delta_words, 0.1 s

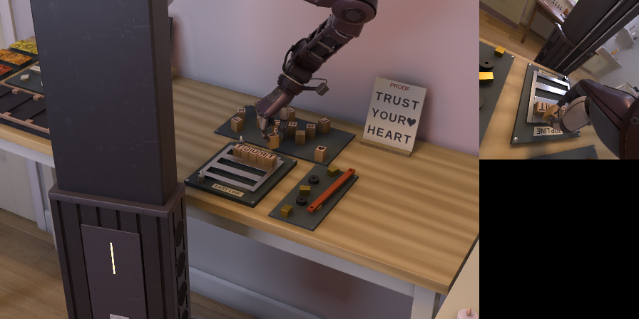R 72 954 1614, 0 100 0, -87 0 -49, 10, tips 13 24 104, 13 54 105, 6 37 53, -8 34 48, -18 35 44. Base. Camera 1858, 0 53 85, 100 1 0

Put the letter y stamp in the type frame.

R left 22 down 1 near 40 ccw 19 close 10t501514496i502486495m500500500r500501499l500500500 B500500500
